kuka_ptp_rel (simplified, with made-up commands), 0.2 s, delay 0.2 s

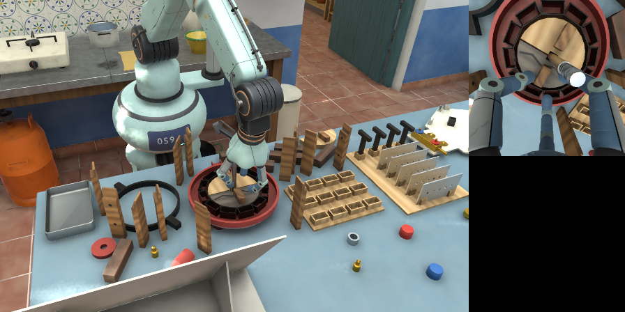R joints -10 35 86 -1 64 -79, 489 88 106, -21 -4 -98, 0 100 -3, 41, tips 0 -29 146, 25 14 146, -25 14 147. Torso joints 280. Base. Camera 1129 -180 687, -75 29 -59, 36 93 1

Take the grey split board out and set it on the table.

PTP_REL {A1 0.05, A2 0.11, A3 -0.09, A4 0.00, A5 0.01, A6 -0.05}
GRIP(41.6)
